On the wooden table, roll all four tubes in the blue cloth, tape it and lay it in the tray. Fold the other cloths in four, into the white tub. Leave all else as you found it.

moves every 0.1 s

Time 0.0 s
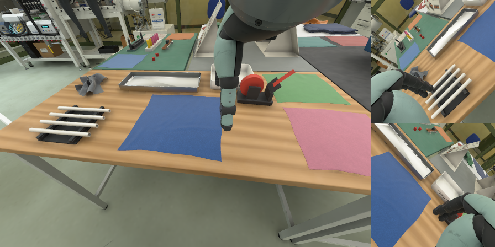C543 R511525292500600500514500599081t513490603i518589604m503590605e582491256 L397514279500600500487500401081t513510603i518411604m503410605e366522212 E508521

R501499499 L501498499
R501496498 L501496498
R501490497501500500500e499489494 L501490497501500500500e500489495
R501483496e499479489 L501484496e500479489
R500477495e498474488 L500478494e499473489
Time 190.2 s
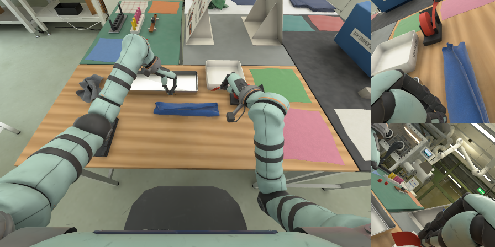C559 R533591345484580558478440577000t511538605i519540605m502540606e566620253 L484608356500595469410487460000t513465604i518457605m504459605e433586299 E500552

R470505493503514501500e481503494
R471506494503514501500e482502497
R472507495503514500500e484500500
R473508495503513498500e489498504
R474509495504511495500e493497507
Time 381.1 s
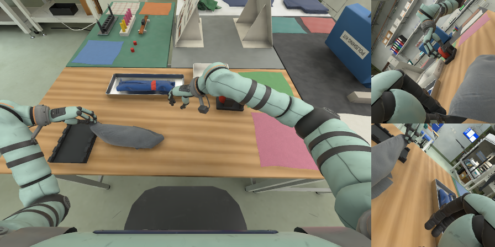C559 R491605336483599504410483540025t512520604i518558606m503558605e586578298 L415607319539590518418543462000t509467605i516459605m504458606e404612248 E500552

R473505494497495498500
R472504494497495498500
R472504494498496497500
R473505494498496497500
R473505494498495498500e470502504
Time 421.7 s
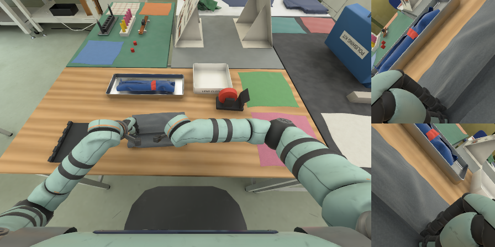C558 R494627321500600500501500600000t513532606i518542605m504543607e568589296 L448627319500600500500500400000t513468606i518456606m503458606e397608247 E500552

Lt502477491i498514494m501506496
Lt503472488i498517492m501509495
R501499500 L500500500
R501497500 L500497501
R501492501501500500500 L500492502501500501500
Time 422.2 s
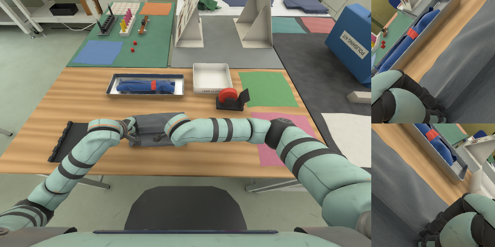C559 R494626321500600500501500600000t514532606i518541605m506542607e568589296 L448627319500600500500500400000t512466606i517456606m502459606e397608247 E500552

R500486502502500500500 L501486503502500500500
R501484501502500500500 L501484502502500500500
R501486500502500500500 L500486501502500500500
R501490500 L501489501
R501493500 L501492501
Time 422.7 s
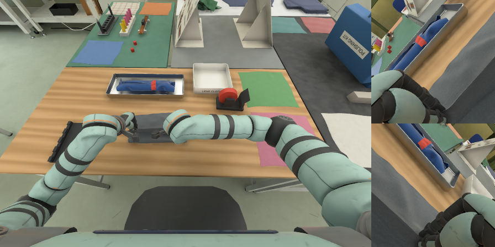C559 R494620322500600503501497600000t514532606i518541605m506542607e568588297 L448620320500600503500503400000t512466606i517456606m502459606e398608250 E500552

L500496500
hold
hold
R501494501 L501494501501500501500
R501489503501500500500 L501489503
R501481507 L500481507501500500500
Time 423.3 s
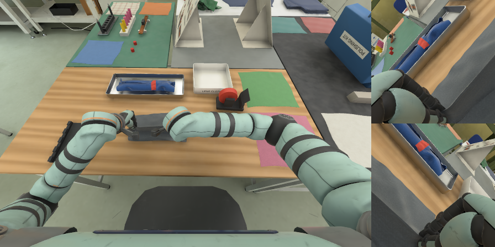C559 R494618323500600504501496600000t514532606i518541605m506542607e568586298 L448618321500600504500504400000t512466606i517456606m502459606e398608252 E500552

R501474510501500500500 L500474512
R501468513e498481511 L501468515501500500500
R501464515502500500500 L501464517502500500500
R501464519 L500464521
R501468523502500500500 L500467525502500500500
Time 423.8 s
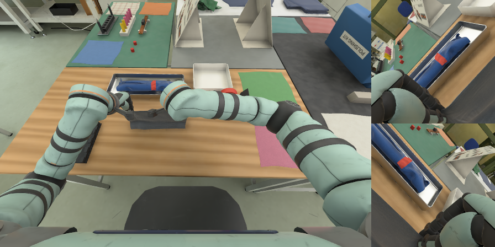C559 R494601332500600506501494600000t514532606i518541605m506542606e566577304 L448601331500600506500506400000t512466606i517456606m502459606e401603267 E500552

R501475529502500500500 L501474530
R501482532502500500500 L501481534502500500500
R501488533502500500500 L501488534
R501493531502500500500 L500493532503500501500
R501495526 L500495527
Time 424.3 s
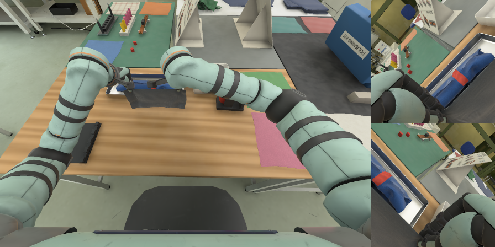C559 R494592349501600508501492600000t514532606i518541605m506542606e564570306 L448592349500600509500509400000t512466606i517456606m502459606e405595281 E500552

R501497519502500501500 L500496520502500500500
R501497513 L501497513
R501498507 L501498507
R501499502 L501499502
hold
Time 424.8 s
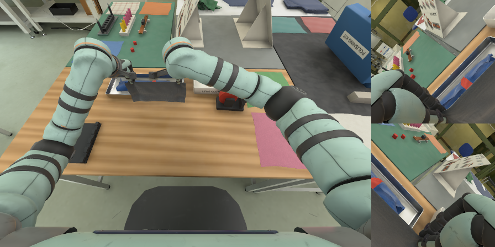C559 R494592356500600510501490600000t514532606i518541605m506542606e563568307 L448592356500599510499510401000t512466606i517456606m502459606e407593284 E500552

L500499499
hold
hold
hold
hold
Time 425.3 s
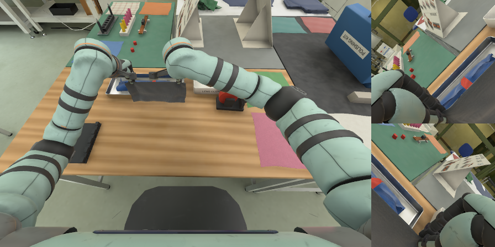C559 R494592356500600510501490599000t514532606i518541605m506542606e564568307 L448592356500599510500510401000t512466606i517456606m502459606e407593284 E500552

hold
R501498499
hold
hold
R501500498501500500500 L501500499
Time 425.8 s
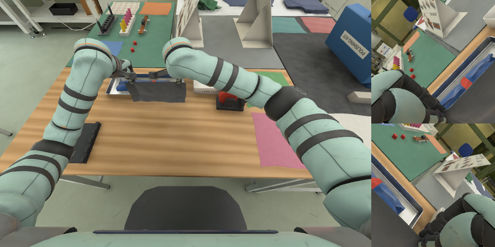C559 R494592356500600510501490599000t514532606i518541605m506542606e563568307 L448592356500599510500510401000t512466606i517456606m502459606e407593284 E500552

R501503498 L501503498501500500500
R501509497502500500500 L501508496502500500500
R501515494503500500500 L501514494503500500500
R501517489504500500500 L501517489504500500500
R501517482505500500500 L500517482506500500500
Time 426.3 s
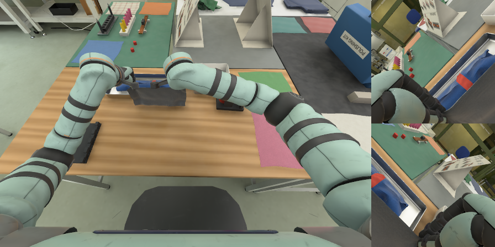C559 R494598354500599515501485599000t514532606i518541605m506542606e565573305 L448598354500599515500515401000t512466606i517456606m502459606e405597278 E500552

R501517477506500500500 L500516477507500500500
R501516475507500500500 L501516476506500500500
R501517476507500500500 L501517477506500500500
R501518478506500500500e505514492 L500518478506500500500
R501519479506500500500 L500519478506500500500
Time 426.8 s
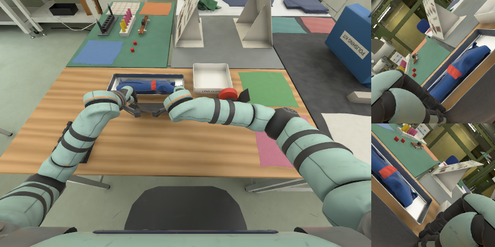C559 R494609342500596527501473596000t514532606i518540605m506542606e568583300 L448609342500596527500527404000t512466606i517456606m502459606e400605261 E500552

R501519479506500500500 L501519479506500500500
R501519478506500500500 L501519479506500500500
R501518478506500500500 L500519478506500500500
R501517480506500500500e501512491 L500518479506500501500
R501516481505500500500e500510492 L501516481506500500500
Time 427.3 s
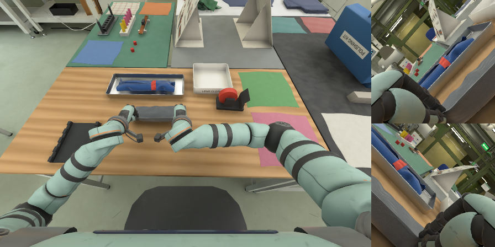C559 R494619331500592539501461592000t514532606i518540605m506542606e569592294 L448620332500592538500538408000t512466606i517456606m502459606e397609243 E500552

R501514484504500500500 L501513484505500500500
R501511487503500500500 L500511487503500500500
R501507490502500500500 L500507490502500500500
R501504494502500500500 L501504493
R501501496
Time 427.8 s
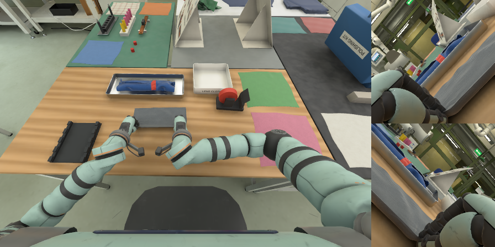C559 R494625326500590544501456590000t513532606i518540605m506542606e569596291 L448625326500590544500544410000t512466606i517456606m502459606e396609233 E500552

hold
L500499499
hold
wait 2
Rt502524490i498489494m498493495 Lt503478491i500514494m502505497
Rt500510496i499501499m498501498 Lt501492496i501503498m501496499
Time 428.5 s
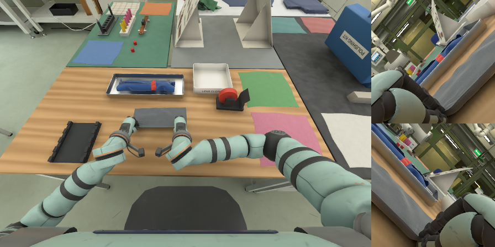C559 R494625325500590544501456590000t513532606i518541605m506542606e568597290 L448626325500590544500544410000t512466606i515456606m503459606e396609233 E500552

Rt499495498i500513501m498511499 Lt501507499i502491500m501488500
Rt500490499i500515501m499512500 Lt501512499i503486501
Rt500487499i500515500m498514500 Lt501514499i502486499m500487500
Rt500491500i500508500m499508500 Lt500509500i501493500m500493500
Rt500497500i500502500m499503500 Lt500503500i500498499
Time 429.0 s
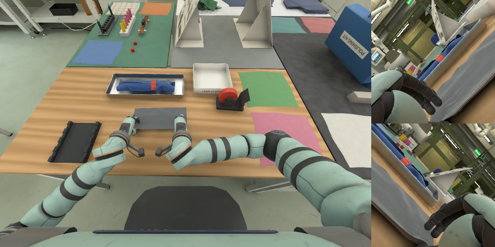C559 R494625325500590544501456590023t513522604i518558606m503557605e568597290 L448626325500590544500544410022t513478604i518443605m503443605e396609233 E500552

hold
Ri500499500 L501498499i499501500
hold
hold
L500498499
hold
L501498499
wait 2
R501498499
R501495498 L501496498e497498502
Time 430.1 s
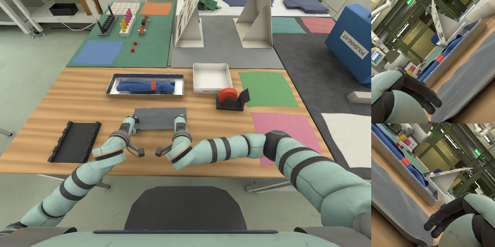C559 R494625325500590544501456590022t513522604i518556606m503557605e569597290 L448625325500590544500544410022t513478605i517443605m503443605e396609233 E500552

R501492496499500500500 L501492496
R500487493498500500500 L501487493499500500500
R500483492497499500500 L500483492497500500500
R501482494495497499500e502496504 L500481493495503500500
R502482497494494499500 L500482496493507501500
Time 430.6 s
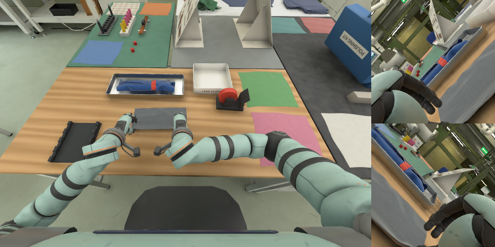C558 R494618322499593538497462593022t513522604i518556606m503557605e568597290 L448618322502592538497538408022t513478605i517443605m503443605e394608235 E500552

R502484500493492499500 L500484498492508501500
R502487502493492500500 L500486499493508501500
R502490501494493500500 L500488500494507501500
R502491501495495499500 L500491500495505500500
R501493500496497500500 L500493500497503500500
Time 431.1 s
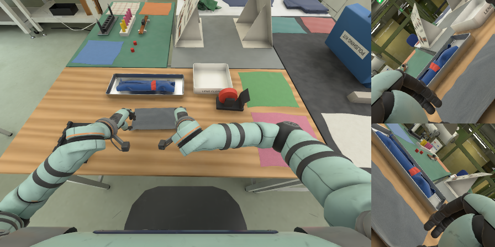C559 R494612323496596527485473595022t513522604i518556606m503557605e573590294 L448612322504596527484527405022t513478605i517443605m503443605e388602243 E500552

R501495500498498500500 L500496499498502500500
L500497499
R501498499
hold
hold
R499499499500498500500t500497500i500503500m500503500 L502499501500502501500t500503500i500497500m500498500
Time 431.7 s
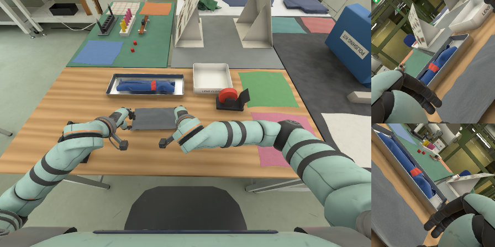C559 R494612323496597525484474595022t513522604i518556606m503557605e573590295 L447612322505597525483526405022t513478605i517443605m503443605e387601244 E500552

R498499500499496500500t500494500i500506500m500506500 L503499503499504501500t500506500i500494500m500494500
R497499501498492499500 L505498506498508501500
R494499501497489498500 L507499509497512502500
R493499501495486497500e506479511 L508499513496514503500
R492499501495484497500e506478511 L509499514495516503500
